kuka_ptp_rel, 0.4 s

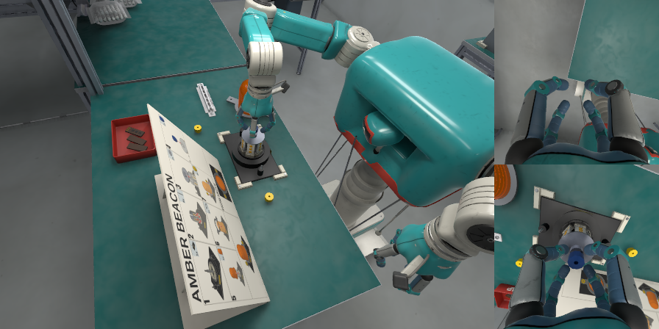R joints 97 55 -65 103 -79 98 -164, 463 -166 876, 0 -1 -100, 57 82 0, 35, tips 0 -24 123, 24 0 123, 0 24 123, -24 0 123. L joints 94 80 -56 117 -68 104 27, 400 289 931, -1 1 -100, 81 -58 -1, 36, tips 0 25 123, 25 0 123, 0 -25 123, -25 0 123. Torso joints 254. Camera 733 271 1398, -30 -51 -81, -90 42 7

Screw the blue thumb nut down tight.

R: PTP_REL {A1 0.09, A2 0.18, A3 -0.27, A4 0.07, A5 0.17, A6 -0.21, A7 5.59}
R: GRIP(26.2)
R: SET_thumb({thumb_x 0.0, thumb_y 4.1, thumb_z 0.0})
R: SET_index({index_x -4.1, index_y 0.0, index_z 0.1})
R: SET_middle({middle_x 0.0, middle_y -5.4, middle_z -0.1})
R: SET_ring({ring_x 4.1, ring_y 0.0, ring_z 0.1})
L: GRIP(35.9)
